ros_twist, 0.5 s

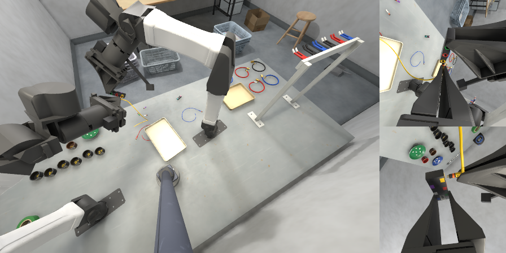R 314 -3 293, 17 81 -56, -78 46 42, 20. L 265 -6 290, 40 -75 -52, 13 -52 85, 3. Camera -108 -38 626, 38 -28 -88, -59 -81 0

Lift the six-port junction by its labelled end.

right_twist: {linear: {x: -0.003, y: 0.003, z: 0.004}, angular: {x: 0.02, y: 0.00, z: 0.02}}
right_gripper: {position: 0.010}
left_twist: {linear: {x: -0.001, y: 0.000, z: 0.000}, angular: {x: 0.00, y: 0.01, z: 0.01}}
left_gripper: {position: 0.000}
